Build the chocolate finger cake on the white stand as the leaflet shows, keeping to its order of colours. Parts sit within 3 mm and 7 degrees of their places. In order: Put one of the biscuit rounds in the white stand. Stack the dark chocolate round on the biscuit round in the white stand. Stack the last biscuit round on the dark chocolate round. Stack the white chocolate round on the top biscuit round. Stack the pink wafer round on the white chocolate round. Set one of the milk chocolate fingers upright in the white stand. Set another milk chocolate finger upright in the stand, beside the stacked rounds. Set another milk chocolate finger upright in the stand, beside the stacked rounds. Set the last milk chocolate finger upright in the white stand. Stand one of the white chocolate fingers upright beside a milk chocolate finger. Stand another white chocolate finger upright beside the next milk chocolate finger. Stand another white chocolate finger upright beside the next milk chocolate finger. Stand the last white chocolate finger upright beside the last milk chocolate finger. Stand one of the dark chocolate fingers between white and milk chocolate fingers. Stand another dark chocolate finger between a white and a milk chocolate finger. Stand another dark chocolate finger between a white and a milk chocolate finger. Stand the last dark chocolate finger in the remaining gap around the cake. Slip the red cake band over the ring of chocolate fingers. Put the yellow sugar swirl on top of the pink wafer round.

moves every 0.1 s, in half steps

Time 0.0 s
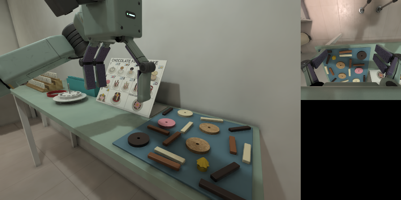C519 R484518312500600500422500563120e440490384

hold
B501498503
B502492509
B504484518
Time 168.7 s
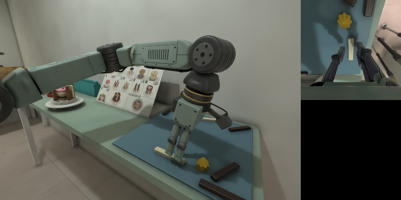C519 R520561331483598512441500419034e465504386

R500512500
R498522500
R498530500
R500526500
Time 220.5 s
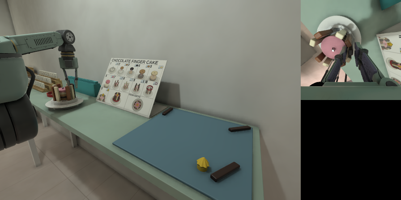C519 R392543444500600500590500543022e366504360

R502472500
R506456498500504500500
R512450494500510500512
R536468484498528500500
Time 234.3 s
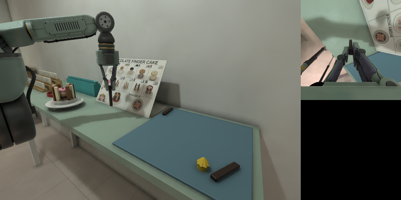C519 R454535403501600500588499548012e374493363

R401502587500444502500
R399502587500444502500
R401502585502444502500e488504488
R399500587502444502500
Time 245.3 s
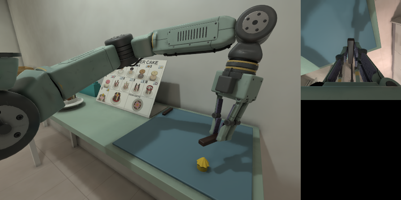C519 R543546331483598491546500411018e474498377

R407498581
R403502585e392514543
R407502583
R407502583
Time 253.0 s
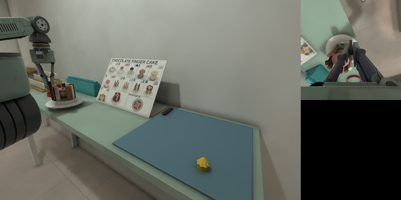C519 R379535418500600500410500455012e353497334

R414502551500502500500
R448504568
R476502558
R494500536
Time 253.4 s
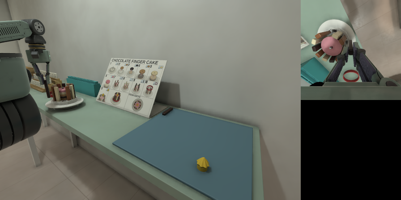C519 R365535429501600500410501456012e356499342

hold
R502500506
hold
hold
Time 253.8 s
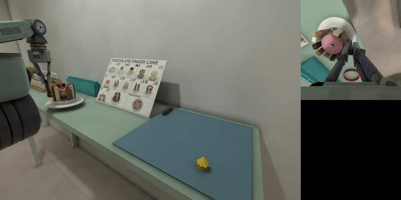C519 R366535431500600500410500456012e357498344

R506500502
R510500506
R516502510
R518508512500502500500
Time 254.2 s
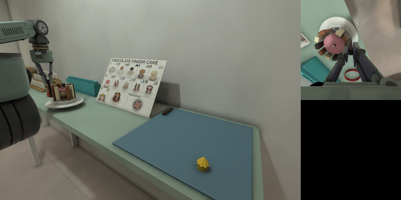C519 R368535432500600500410500456012e358498345

R516518510
R508528506
R502532502
R500532500
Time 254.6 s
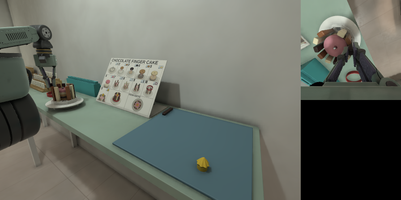C519 R370541433500600500410500457012e358501346

R500522500
R500512500
hold
hold
hold
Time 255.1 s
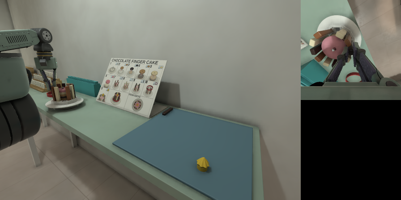C519 R370544433500600500410500457012e357502346

R500500500500500500510
hold
hold
hold
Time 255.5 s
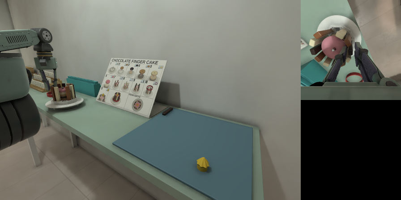C519 R369544433500600500410500457021e357502346

R500492500
R500480500
R504466500
R506456498
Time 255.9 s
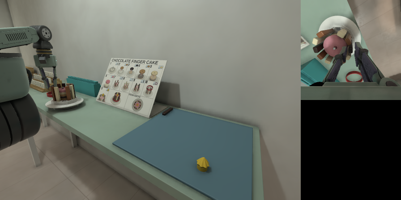C519 R370540433500600500410500457022e358501346

R524464492500498502540
R550482486502494502540
R582496477504492502540
R604500471504490502540
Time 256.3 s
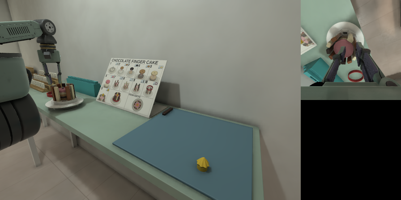C519 R377535431499600501411500455030e358497344

R618500465504488502540
R622500463504488502540
R622498465504488502540
R620500465504488502540e522470514
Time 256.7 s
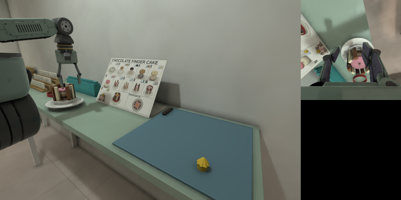C519 R404535422496600505415499447069e360494344

R622500467504488500539e526478526
R624500465504488500500e526500542
R622500467504490502500e534498550
R624500465504490502500
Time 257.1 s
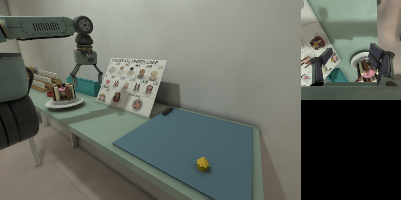C519 R426535416494600508420500440100e366491352

R620500465504488502500e552490556
R622500465504488502500e560500566
R620500467504488502500
R620500467504490502500e580496565
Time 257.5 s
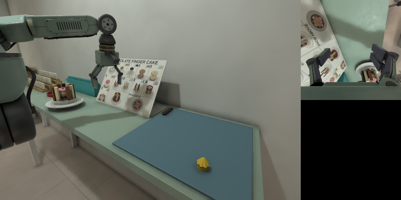C519 R452535408491599511425500434108e379488364

R620500465504490502500e590498565
R620502467502488502500e598488555
R622502467502488504500e610494555
R622504467504488504500e614506553
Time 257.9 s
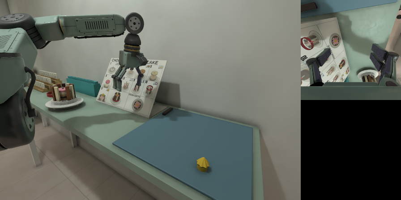C519 R480535400486598512432499427108e400486376

R622520477504490502500e618508543
R624544493504490502500e624510535
R618568521504488502500
R604584555504488504500
